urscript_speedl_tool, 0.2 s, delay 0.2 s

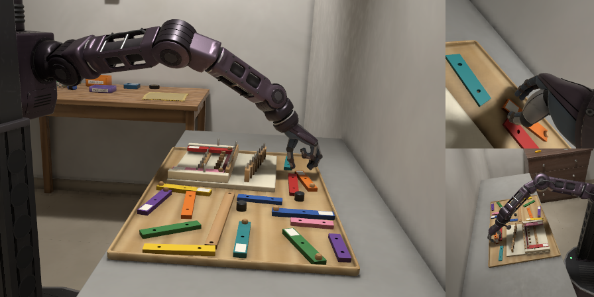R 218 364 1160, 0 100 0, 99 0 11, 32, tips 13 17 104, 20 62 105, 6 62 105, -8 33 55, -18 33 50. Base. Camera 401, 1 27 96, 100 -4 0

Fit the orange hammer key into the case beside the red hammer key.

speedl(in_tool([0.004, -0.001, 0.043, 0.00, 0.00, 0.00]), a=5)
rq_move(155)
set_thumb([0.000, 0.000, 0.000])
set_index([0.000, 0.000, 0.000])
set_middle([0.000, 0.000, 0.000])
set_ring([0.000, 0.000, 0.000])
set_little([0.000, 0.000, 0.000])
set_base([0.000, 0.000, 0.00])
